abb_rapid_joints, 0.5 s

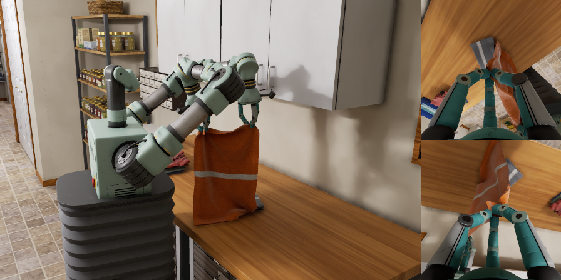R joints 131 9 -82 109 -103 109 162, 364 47 391, 33 7 -94, 7 99 10, 3, tips 0 -5 148, 14 2 148, -3 9 146. L joints 126 7 -104 63 -101 117 -80, 554 31 391, 14 3 -99, -8 -100 -4, 0, tips 0 8 147, 6 -6 147, -5 -6 147. Torso joints 480. Base. Camera -159 -1338 765, 35 89 -28, 93 -36 1
T_ROB_R: MoveAbsJ [130.6,9.4,-82.1,108.6,-102.8,108.8,162.2], vmax, fine, tool0;
T_ROB_R: g_MoveTo 3.0;
T_ROB_R: Set_thumb [0.0,-5.1,147.6];
T_ROB_R: Set_index [13.6,2.1,147.7];
T_ROB_R: Set_middle [-2.5,9.3,145.7];
T_ROB_L: MoveAbsJ [126.4,7.1,-103.7,63.5,-101.0,117.5,-80.4], vmax, fine, tool0;
T_ROB_L: g_MoveTo 0.4;
T_ROB_L: Set_thumb [0.0,8.0,146.7];
T_ROB_L: Set_index [6.1,-5.9,146.9];
T_ROB_L: Set_middle [-5.0,-6.4,146.7];
Set_torso [479.7];
Set_base [0.0,0.0,0.0];

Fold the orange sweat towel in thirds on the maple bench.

T_ROB_R: MoveAbsJ [131.2,7.5,-82.3,106.7,-102.4,109.4,161.7], vmax, fine, tool0;
T_ROB_R: g_MoveTo 24.9;
T_ROB_R: Set_thumb [0.0,19.4,131.3];
T_ROB_R: Set_index [-18.1,-10.4,125.0];
T_ROB_R: Set_middle [17.7,-10.6,126.1];
T_ROB_L: MoveAbsJ [126.7,8.6,-103.7,65.2,-100.9,117.4,-80.7], vmax, fine, tool0;
T_ROB_L: g_MoveTo 24.6;
T_ROB_L: Set_thumb [0.0,-14.3,132.6];
T_ROB_L: Set_index [-19.8,11.4,124.5];
T_ROB_L: Set_middle [20.7,11.8,124.7];
Set_base [0.0,0.1,0.0];
